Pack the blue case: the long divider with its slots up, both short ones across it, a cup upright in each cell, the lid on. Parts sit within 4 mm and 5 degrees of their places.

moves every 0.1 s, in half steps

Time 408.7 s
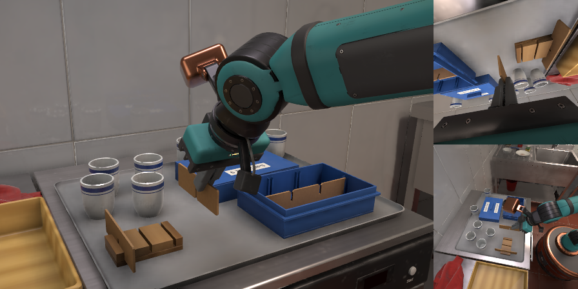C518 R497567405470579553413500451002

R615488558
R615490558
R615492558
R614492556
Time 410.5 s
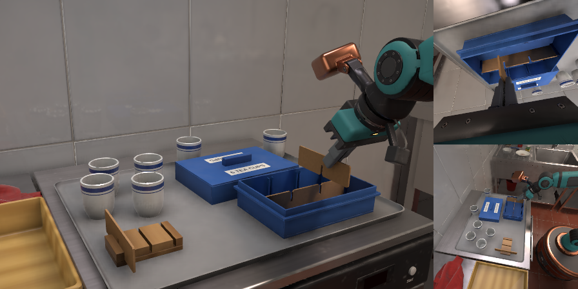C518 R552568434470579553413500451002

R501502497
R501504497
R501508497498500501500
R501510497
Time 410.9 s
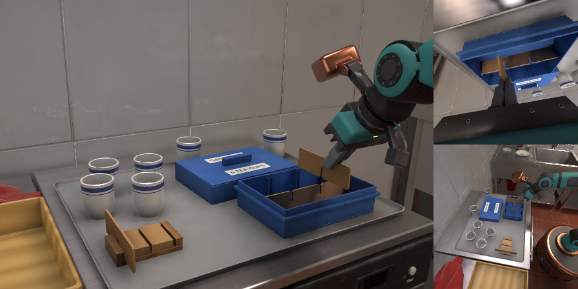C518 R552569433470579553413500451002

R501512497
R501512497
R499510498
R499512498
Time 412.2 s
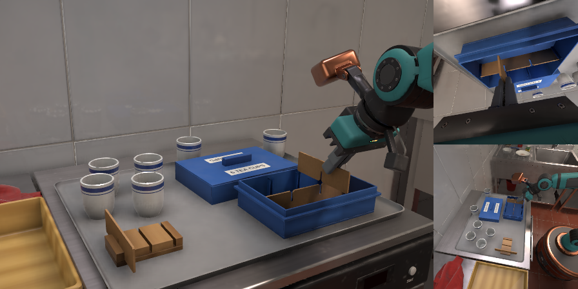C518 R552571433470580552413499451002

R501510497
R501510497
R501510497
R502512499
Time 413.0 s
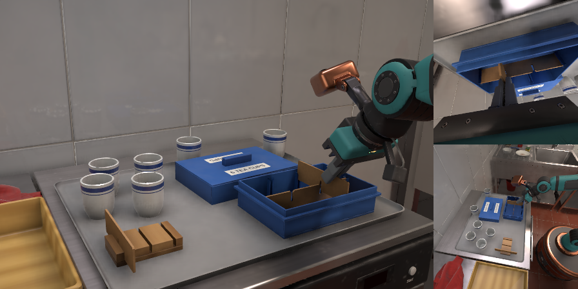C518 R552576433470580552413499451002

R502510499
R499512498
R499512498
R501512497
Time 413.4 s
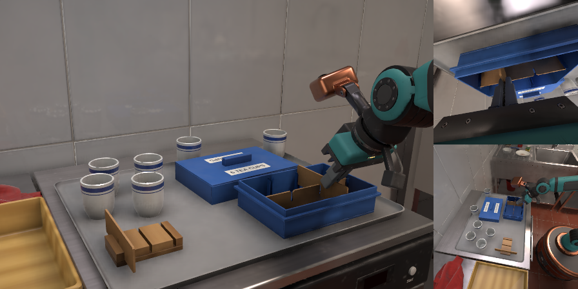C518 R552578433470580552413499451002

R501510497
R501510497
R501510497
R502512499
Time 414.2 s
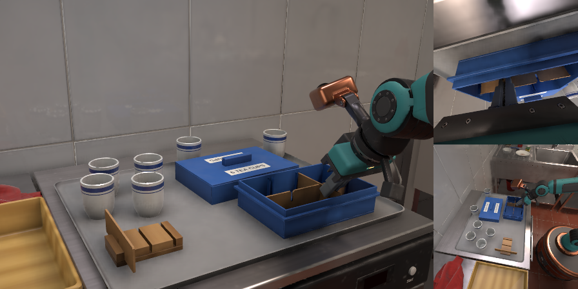C518 R552582433470579553413499451002

hold
hold
R501500497499500498514
hold
hold
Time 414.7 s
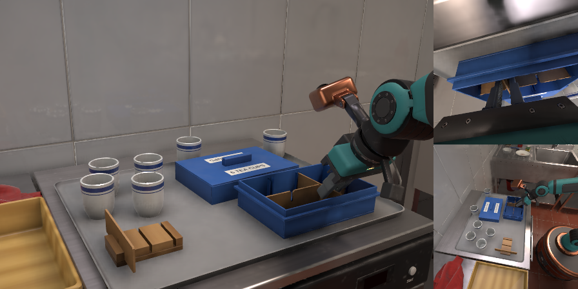C518 R552583433470579553413500451016

hold
hold
hold
hold
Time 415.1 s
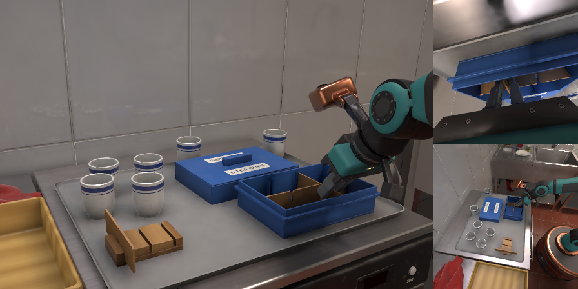C518 R552583433470580553413500451016

R501476497
R496454495
R476434484
R449432467
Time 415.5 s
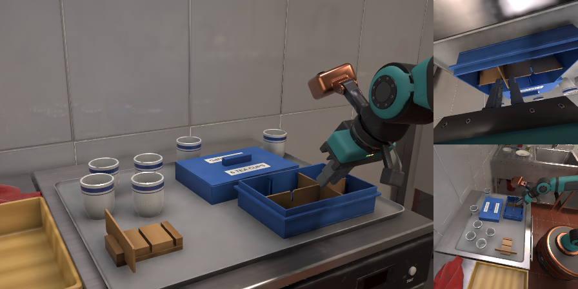C518 R550575432470580553413500451016

R420448449
R400466437500500500506
R391486430
R387494430
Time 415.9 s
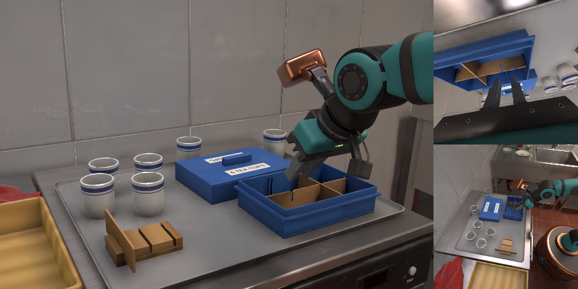C518 R533570422471580553413500451022

R388496429501498502500
R388498429
R388498429
R388500428
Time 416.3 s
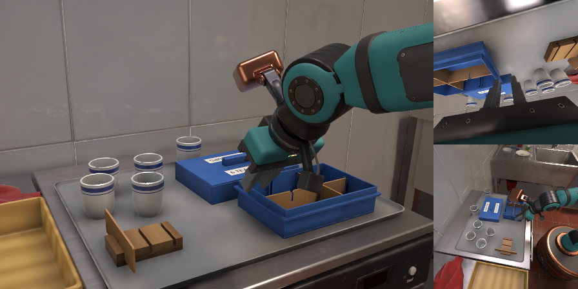C518 R513570410470579553413500451022

R386500428501500502500
R388500428
R388498429
R391498430
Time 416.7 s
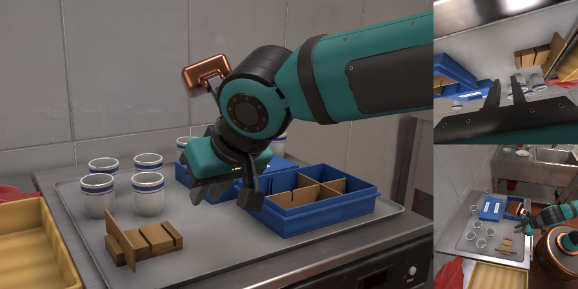C518 R493570398470579554413500451022

R392498432
R394500433
R407502443
R423508454
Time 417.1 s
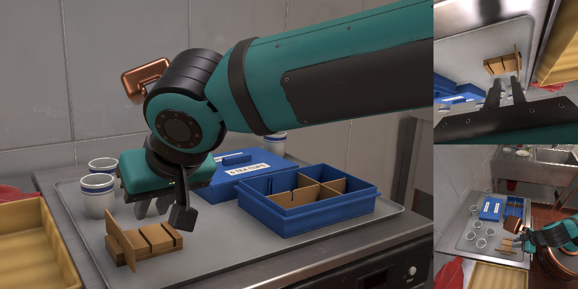C518 R475571387470579554413500451022

R443514472
R462518486
R481514495
hold
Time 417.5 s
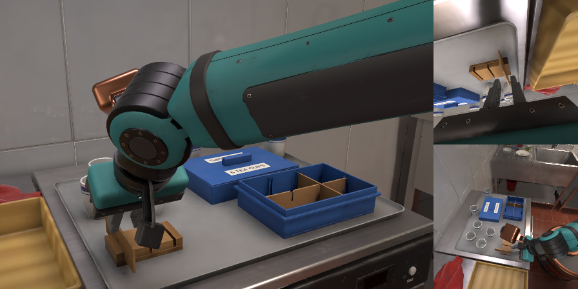C518 R468574384470579553413500451022

hold
hold
R499514507
R495530515
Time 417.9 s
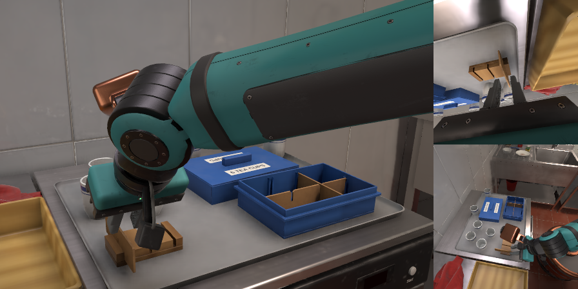C518 R468575385470579553413500451022

R493542520
R492536516
R497522508
hold
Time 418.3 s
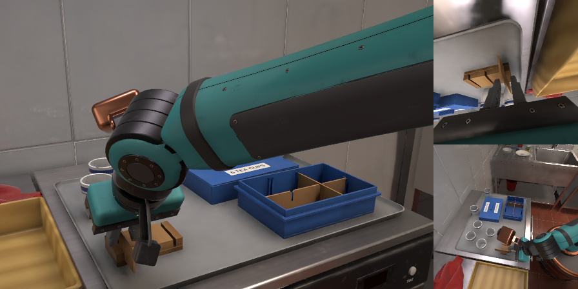C518 R467581388470579553413500451022

R502498499503502501500
hold
R502496499500500500478
hold
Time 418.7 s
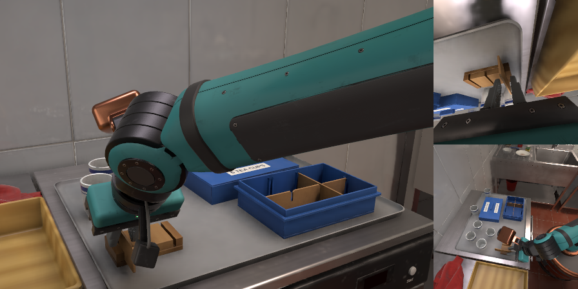C518 R467581388470579554413500451009

R502496499500500500500
hold
hold
hold
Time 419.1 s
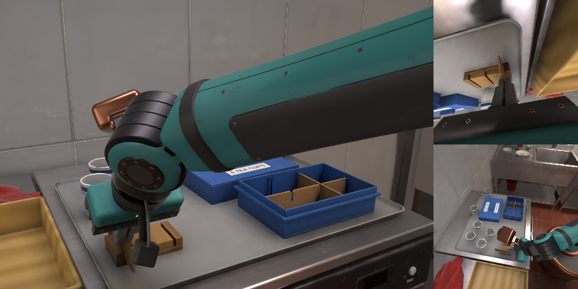C518 R467581388470579554413500452002

R504478498
R506456500
R523434508
R545430520
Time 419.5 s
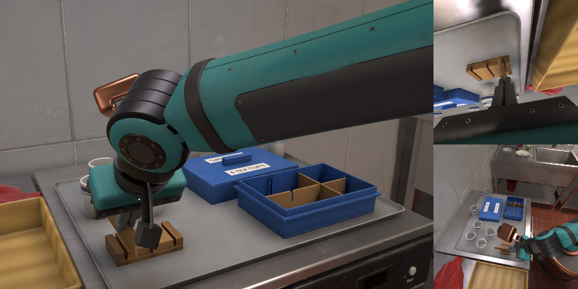C518 R469574389470579554413500451002

R574442538
R597462551
R610478556
R614484556
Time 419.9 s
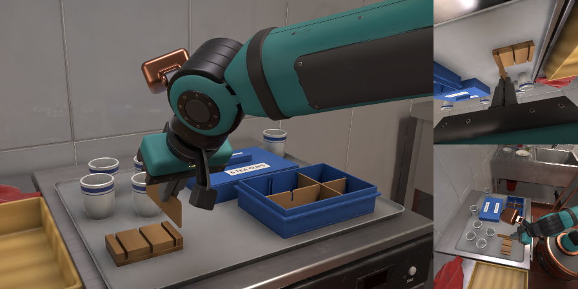C518 R485568397470579554413500451002

R614486556
R615488558
R615488558
R615488558
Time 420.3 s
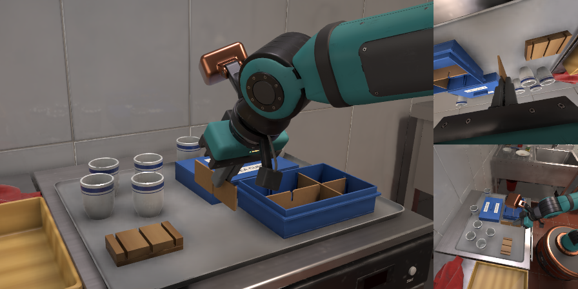C518 R504566408470579554413500451002

R615488558
R615488558
R613488557
R607490553
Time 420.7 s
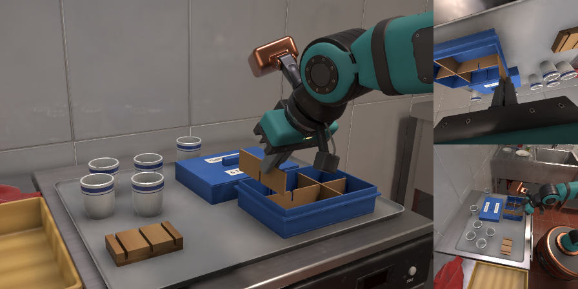C518 R524565418470579554413500451002

R593498546
R576506538502500499500
R552514526
R532520515
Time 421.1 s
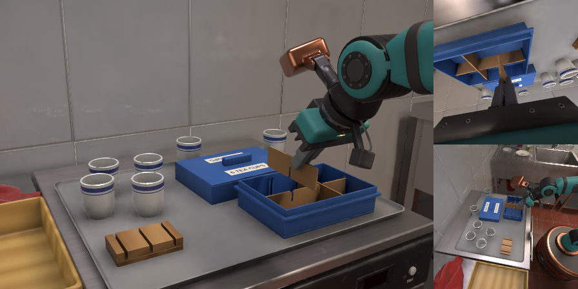C518 R536566424470578554413500451002

R513516505
hold
hold
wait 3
R501498497
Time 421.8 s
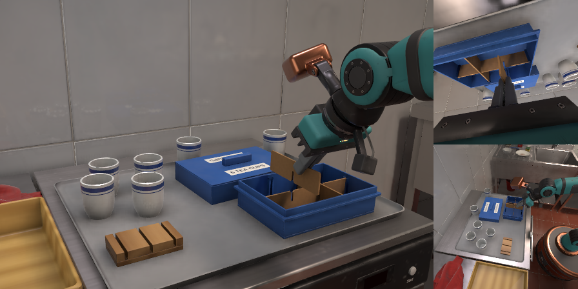C518 R537568425470578554413500451002

R502502499498498501500
R500504500
R500508500
R499510498
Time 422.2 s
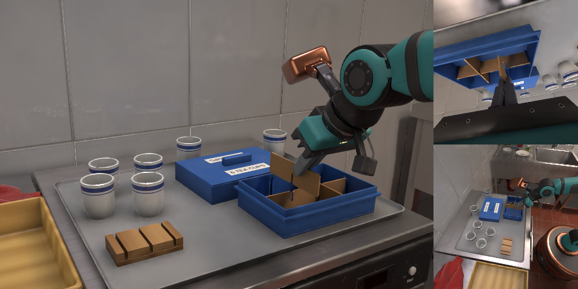C518 R537569425469579553413500450002

R501512497
R501512497
R502512499
R501512497
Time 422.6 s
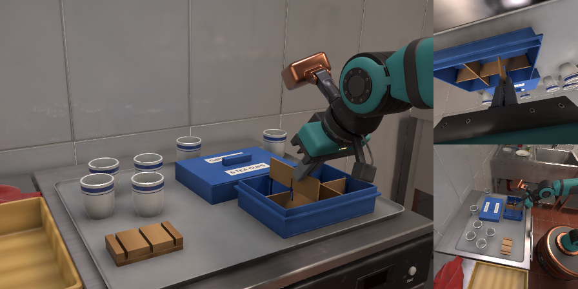C518 R537572425469579553413500450002

R502512499
R501512497
R502512499
R501512497
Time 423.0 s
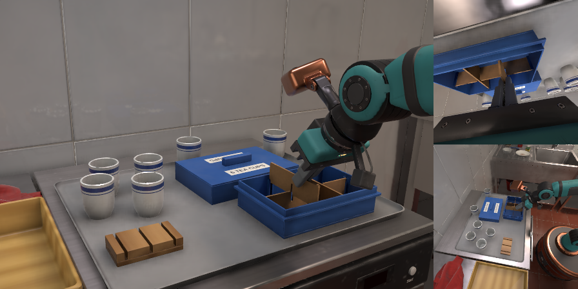C518 R537574425469579553413500450002

R501512497
R499512498
R500512500
R500512500
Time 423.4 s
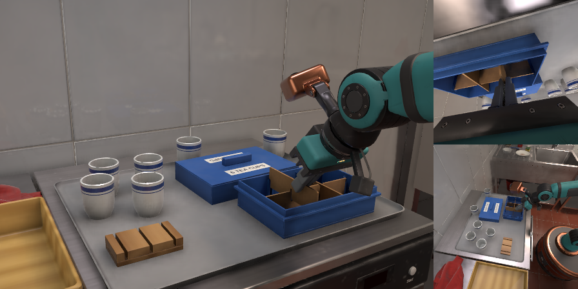C518 R537577425469579553413500450002

R502512499
R501512497
R501510497
R501510497
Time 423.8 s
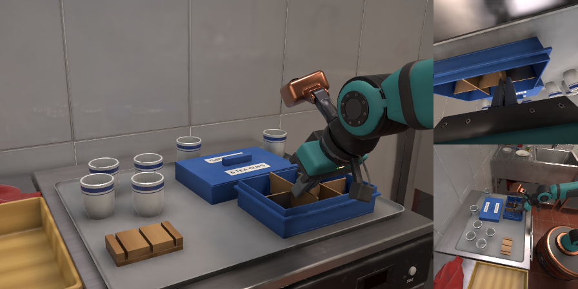C518 R537579425469579553413500450002

R502510499
R502512499
R502512499
R501510497
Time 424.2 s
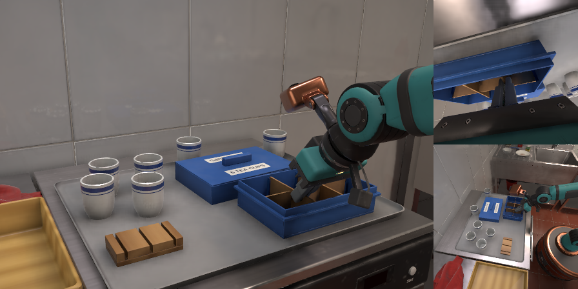C518 R537582425469579553413500450002

R501506497
hold
hold
R501500497500500500514
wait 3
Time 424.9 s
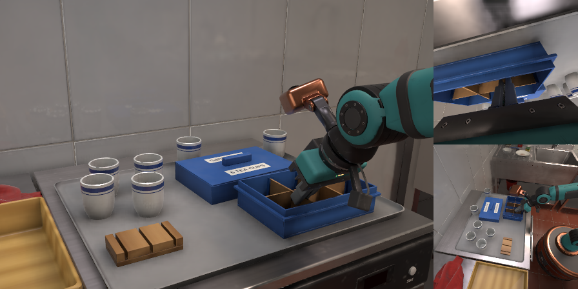C518 R537582425469579553413500450005

hold
hold
hold
hold
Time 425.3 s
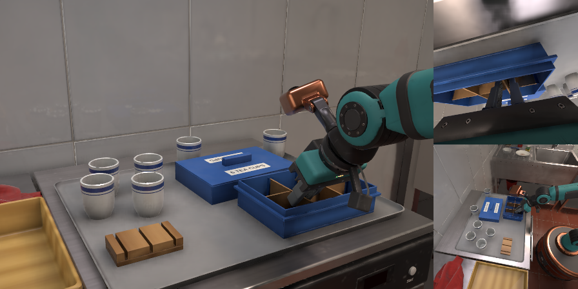C518 R537583425469579553413500450016

R500492500
R502474499
R496452500500498500500
R465438499500488500500
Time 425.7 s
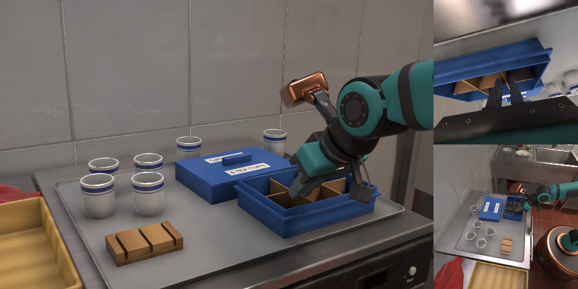C518 R536578425469579553413500450016

R426438500501476502540
R390454502501464502540
R375468502501458502540
R371476502503454501525
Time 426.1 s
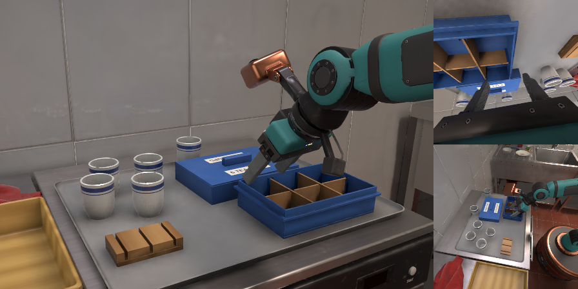C518 R518570426459579546425500433077

R373482501501452502500
R374482498501452502500
R376484499501452502500
R376484498502454504500
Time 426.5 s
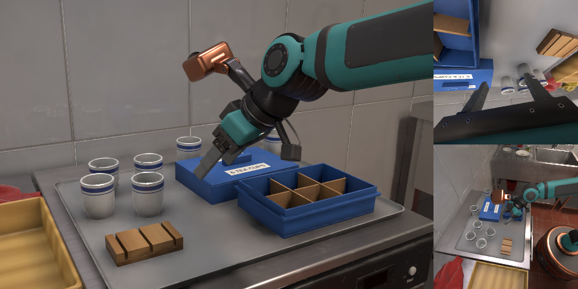C518 R496568426448579533447500415077

R378486499502454504500
R387490499500460504500
R403496501499466503500
R429506501499476503500
